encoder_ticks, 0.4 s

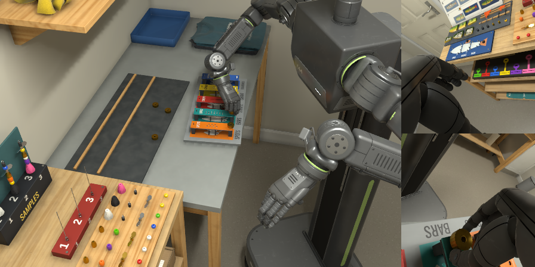R joints -26 72 -13 111 99 -62 -102, 241 -318 885, 0 0 -100, -32 95 0, 14, tips 13 20 104, 13 58 106, 5 36 62, -8 33 55, -18 33 50. L joints 116 104 -101 136 -109 77 -137, 381 389 1194, 0 0 -100, -99 -17 0, 81, tips 13 10 103, 18 -89 104, 3 -90 105, -11 -90 102, -24 -88 86. Torso joints 861. Base. Camera 698 927 1963, -19 -72 -67, -96 27 -2
1755,2862,1895,3307,3171,1341,885,14,13,20,104,13,58,106,5,36,62,-8,33,55,-18,33,50,3373,3231,894,3595,807,2924,487,81,13,10,103,18,-89,104,3,-90,105,-11,-90,102,-24,-88,86,861,0,0,2048

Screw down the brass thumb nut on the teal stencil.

1655,2911,1938,3329,3225,1485,959,0,14,30,102,14,46,103,5,36,60,-8,34,53,-18,33,48,3374,3231,896,3594,809,2927,486,81,13,10,103,18,-89,104,3,-90,105,-11,-90,102,-24,-88,86,860,0,0,2048
